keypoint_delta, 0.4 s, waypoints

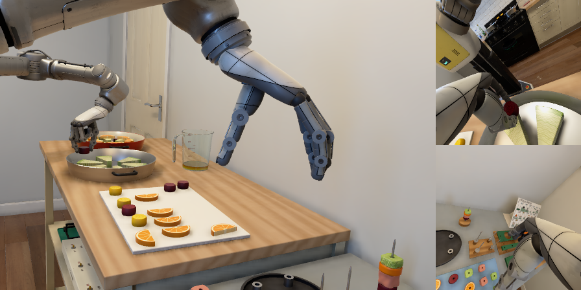R 76 112 505, 0 100 0, 96 0 -27, 104, tips 9 -10 133, 25 112 135, 7 113 135, -11 113 131. L -437 290 1315, 1 100 0, 70 0 71, 17, tips 15 -28 134, 17 -73 135, 7 -48 67, -11 -46 61. Base. Camera 385, 1 19 98, 100 -7 0

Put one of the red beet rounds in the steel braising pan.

R501500500 L494520512487501490508500511t501489498i501511497m500500500r500501501 B500500500
